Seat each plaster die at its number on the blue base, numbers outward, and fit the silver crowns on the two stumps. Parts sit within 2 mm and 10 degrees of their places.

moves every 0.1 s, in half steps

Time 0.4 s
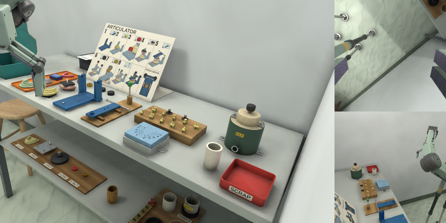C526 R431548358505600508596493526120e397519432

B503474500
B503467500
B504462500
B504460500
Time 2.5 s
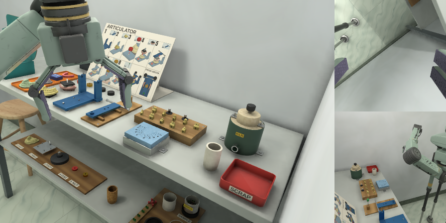C526 R474549351519598505591481536120e431519427

R624488486480470444500e519530508
R644474489478470434500e531544509
R654454491475472427500e528546510
R647436491474478425500e506524511
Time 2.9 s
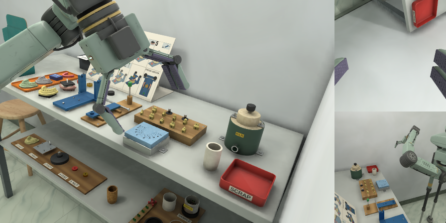C526 R502542348559581498566453558120e436526428

R635416493473486420500e491514514
R621398490475496419500e494520517
R607382481478508415500e506536518
R583374469482520414500e515550518
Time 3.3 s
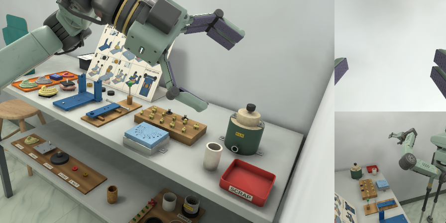C526 R524525346589544490538437568120e436529430

R548374451490532416500e518564518
R518386436497542421500e523576517
R486422423509552432500e517574516
R464456412521558443500
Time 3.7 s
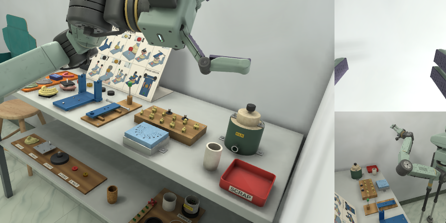C526 R530503334593494463520424562120e440542433

R444504412532560456500
R435544416544560469500
R438582437551552483500e412406519
R444604457553544491500e389348494
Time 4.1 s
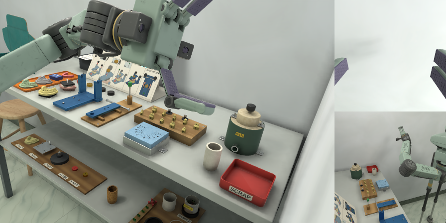C526 R517513317567494426519405525120e431537437

R460594479544530497500
R477568493531518501500
R489540502518510502500
R495532505514506503500e481468485
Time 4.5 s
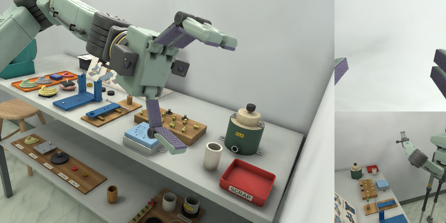C526 R512525315557509418520402504120e417517433

R495530505514504503500e491488494
R495532503514504503500e496498499
R495534505514504503500e498498500
R495532505514504501500e498500500
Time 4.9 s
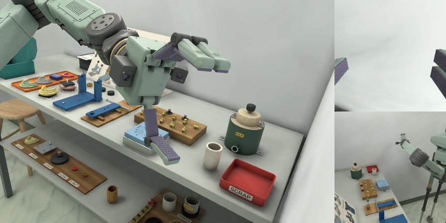C526 R511531316555517418522403494120e416516432

R493530505514504501500e498500500
R495530503514504503500
R494542511518504504500e498498502
R492576527532504505500e495502505
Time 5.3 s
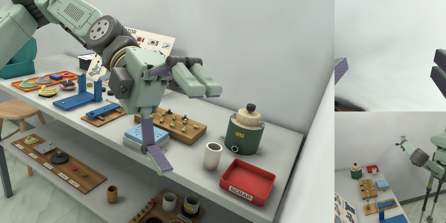C526 R510539318552528419523404482120e416515432

R494604548546502506500e493502505
R499622571558498509500e491500504
R503622589559494509500e491500504
R509616608561488509500e491500504
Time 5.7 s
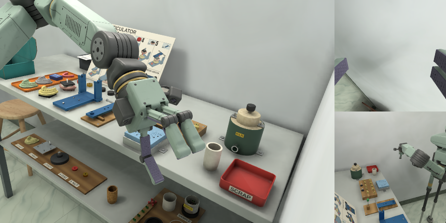C526 R509564333551559437529419448120e414516434

R512606621562482507500e491498502
R516588633560478505500e493502505
R516574641559474503500e497518512
R518556649559470501500e503538523
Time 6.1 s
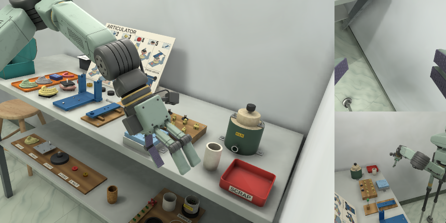C526 R513581360555579474541447426120e412519436

R518538651556468496500e510556531
R519516658557466492500e511570535
R517500655556464488500e513576534
R511480654553460481500e510576529
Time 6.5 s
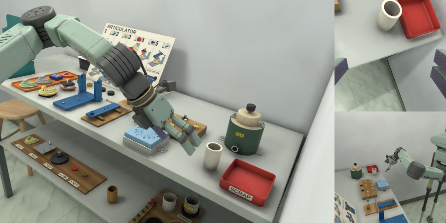C526 R516584392561577519558473423120e414532443

R507466653554458477500e498540518
R497456643550460476500e490518510
R484458636548462478500e482504506
R464498615532470493500e471506510
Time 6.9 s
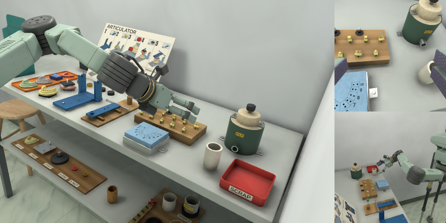C526 R515577418562557555573485433120e411539446

R446544595516478510500
R441564573507482516500
R447556556505486515500
R461540538503490513500
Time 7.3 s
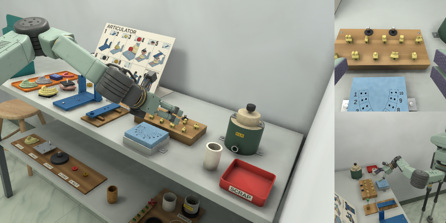C526 R503588436548556567582498443120e404541449

R474526525500494508500
R487514513
R495506505500498502500
hold
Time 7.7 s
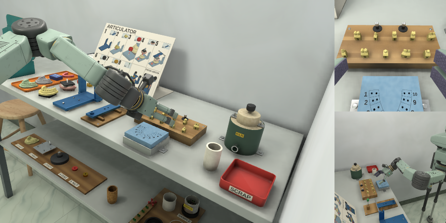C526 R501590438545557568584500445120e401542450

R500500498
R500500500500502502460
R507498506492514507460
R513494513485530513460
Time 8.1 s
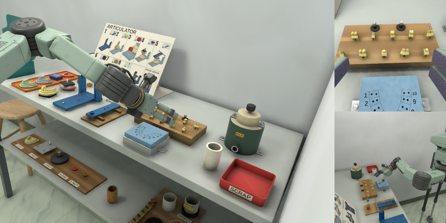C526 R502590439547561564580501440113e400542450

R518492518480540518460
R522494521477548522460
R524498522478550524460
R522500521480550526460
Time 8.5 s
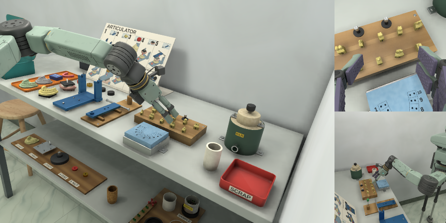C526 R506589443552577537556501417078e390544452

R520500521482550527460
R520500521486548528460
R522500523487550530462
R520502521491550531500
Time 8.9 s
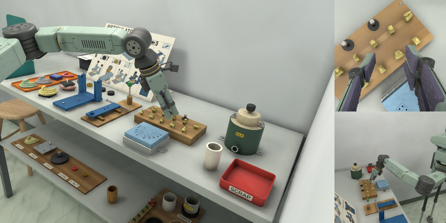C526 R510589447543589511525500403042e394547452

R520502523495550532500
R520504521497548532500
R520504521501548533500
R520506523503550533500
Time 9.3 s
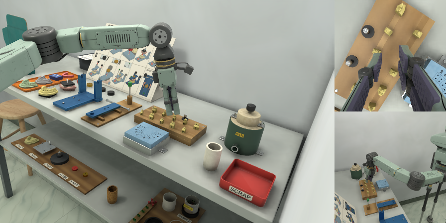C526 R514590452523597498491500400026e409547449

R519510525507550532500
R517514524508550530500
R514526519509540524500
R511536517508530518500
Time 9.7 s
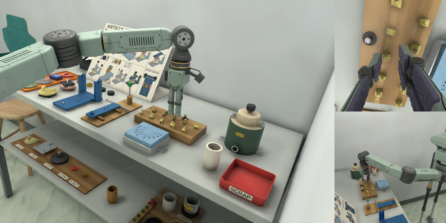C526 R518594456503600498460499408026e427546443

R506540510506514510500
R501534504503506503500
R500524502
R500514500
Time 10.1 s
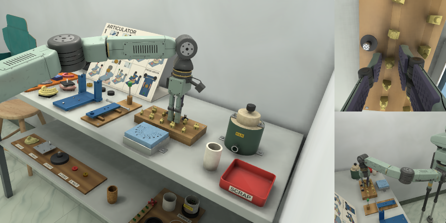C526 R518600457500600500456500410026e430549442

hold
R500502500
hold
hold
R500500500500500500483
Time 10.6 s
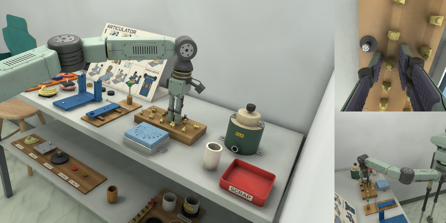C526 R518601457500600500456500410026e430550442

hold
hold
hold
hold
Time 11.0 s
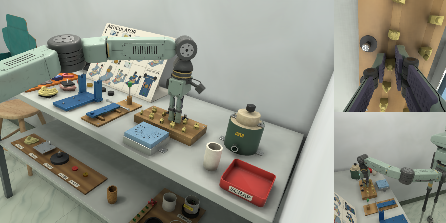C526 R518601457500600500456500410015e430550442

hold
R500498500500500500494
R500482500
R498462498500502500500
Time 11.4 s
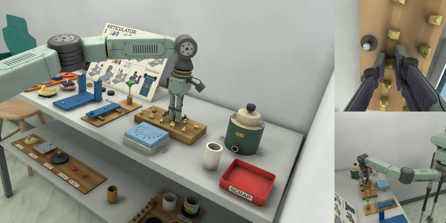C526 R518598457500600500456500410014e430549442

R490442490500516500500
R478436481500534500500
R465446472500556500500
R456466466500570502500
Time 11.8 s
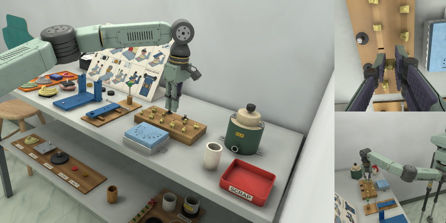C526 R513587453500600500433501426014e426543442

R453486461500576502500
R451494461500578502500
R453498461500576500500
R453500461498576502500
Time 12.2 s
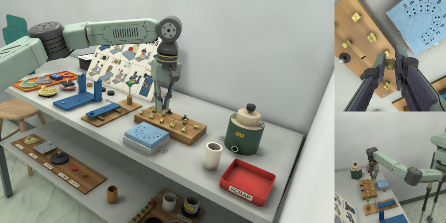C526 R503586445501600501404501472014e416543446

R451502461498578502500
R451504461498578502500
R453510461500576502500e459498509
R457518464500570502500e459494507
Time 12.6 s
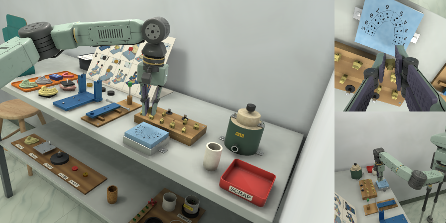C526 R494587437500600501403500526014e407544449

R467528472500552502500
R483536484498528500500
R495536495498512500500
R498524500
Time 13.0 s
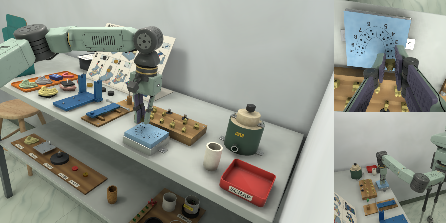C526 R490594434500600500410500544014e402546451

R500514500
hold
hold
R500500500
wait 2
R500502500502500500500
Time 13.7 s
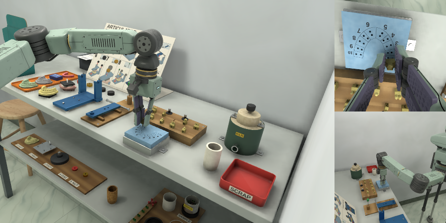C526 R490595434500600500410500544014e402547451

R500502500504500501500
R500506500
R500508500
hold
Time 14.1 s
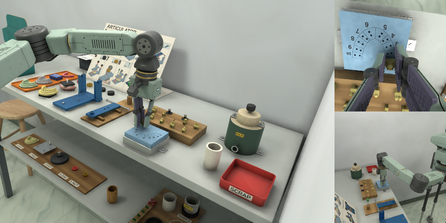C526 R490596434500600502410499544014e403547451

hold
hold
R500506500
R500510500
R500512500
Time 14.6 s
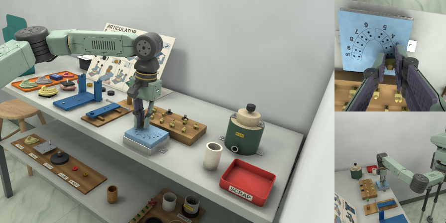C526 R490597434500600502410499544014e403548451

R500508500
hold
R500502500
hold
hold
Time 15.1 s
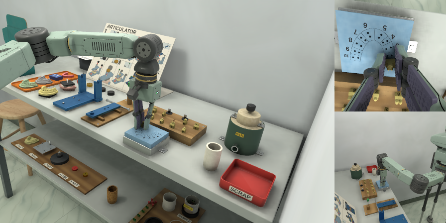C526 R490598434500600502410499544014e402548451

R500502500500500500512
hold
hold
hold
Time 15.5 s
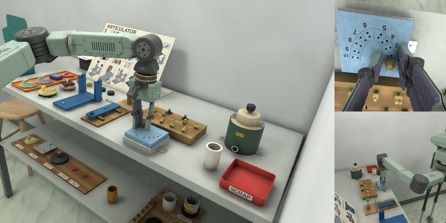C526 R490598434500600502410499544026e402548451

hold
hold
R500492500
R500474500
R505462505500488500500
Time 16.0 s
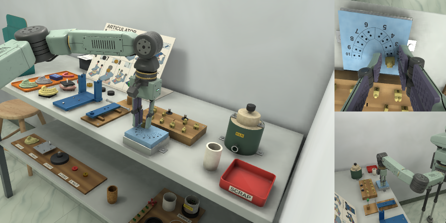C526 R490595434500600502410499544026e402547451

R514460511500466500500
R522470519500446500500
R527484524500432500500
R531492527500426500500
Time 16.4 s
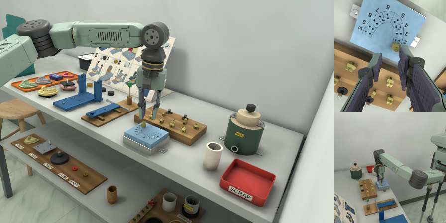C526 R495590438499600501400499505026e406543449

R532496530498422500500
R532498530500424498500
R530502529500424498500
R531506527500422498500
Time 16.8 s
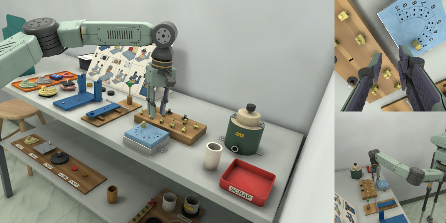C526 R501590444499600500412499452026e412541447

R531510527500422498500
R527518524500430498500
R524532522500442498500
R515540516500462500500
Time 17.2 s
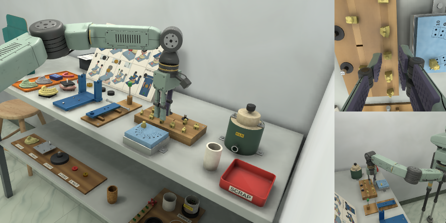C526 R507594448500600500443500418026e416541446

R507540508
R502532502
R500520498
R500510500
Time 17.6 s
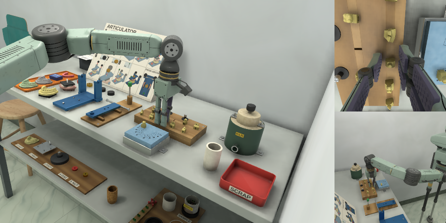C526 R507600449500600500446499416026e417544446

hold
hold
hold
R500500500500500500483
hold
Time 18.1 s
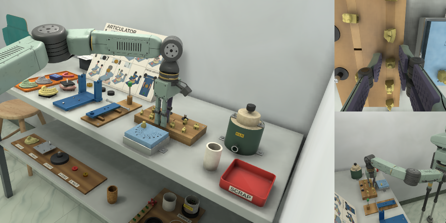C526 R507600449500600500446500416025e417544446

hold
hold
hold
hold
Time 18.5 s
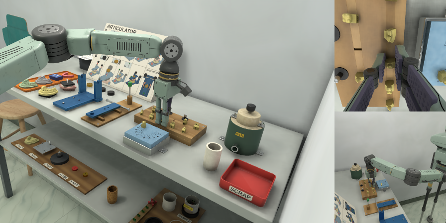C526 R507601449500600500446500416015e417544446

R500500500500500500494
hold
R500490500
R500472500
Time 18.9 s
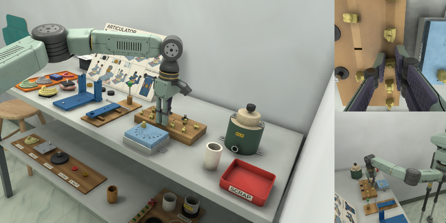C526 R507599449500600500446500416014e417544446

R495450493500510500500
R485436484500530500500
R475440474500552500500
R468458468500568500500
